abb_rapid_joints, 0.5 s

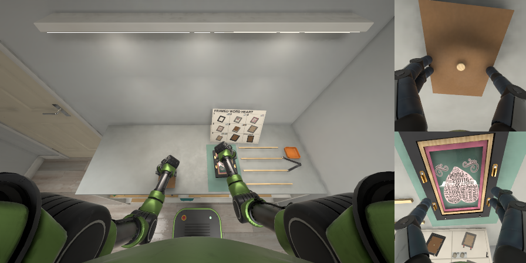R joints -9 6 72 -40 -81 -74, 506 -221 66, 9 2 -100, -5 100 2, 111, tips 0 -65 146, 12 64 147, -12 63 146. L joints -11 -4 78 -38 -85 -70, 405 223 32, 0 -1 -100, -2 100 -1, 100, tips 0 59 145, 12 -59 146, -12 -59 146. Torso joints 845. Base. Head 0 55. Camera 106 0 1018, 57 0 -82, 0 -100 0
T_ROB_R: MoveAbsJ [-9.3,6.4,71.9,-39.9,-81.0,-74.1], vmax, fine, tool0;
T_ROB_R: g_MoveTo 111.3;
T_ROB_R: Set_thumb [0.0,-64.8,145.6];
T_ROB_R: Set_index [11.5,63.9,146.9];
T_ROB_R: Set_middle [-11.5,63.3,146.3];
T_ROB_L: MoveAbsJ [-11.5,-3.8,77.5,-38.5,-85.1,-70.2], vmax, fine, tool0;
T_ROB_L: g_MoveTo 100.3;
T_ROB_L: Set_thumb [0.0,58.6,144.7];
T_ROB_L: Set_index [11.5,-58.8,146.3];
T_ROB_L: Set_middle [-11.5,-58.8,146.3];
Set_torso [845.0];
Set_base [0.0,0.0,0.0];
Set_head [-0.1,55.0];

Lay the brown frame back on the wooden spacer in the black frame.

T_ROB_R: MoveAbsJ [-9.2,6.5,71.6,-39.9,-81.0,-74.1], vmax, fine, tool0;
T_ROB_R: Set_thumb [0.0,-64.8,145.7];
T_ROB_R: Set_index [11.5,64.2,146.7];
T_ROB_R: Set_middle [-11.5,63.4,146.2];
T_ROB_L: MoveAbsJ [-14.5,2.0,77.7,-35.6,-96.9,-64.4], vmax, fine, tool0;
T_ROB_L: g_MoveTo 85.6;
T_ROB_L: Set_thumb [0.0,19.3,141.6];
T_ROB_L: Set_index [11.5,-27.4,146.0];
T_ROB_L: Set_middle [-11.5,-27.3,146.0];
Set_base [0.0,-0.1,0.0];
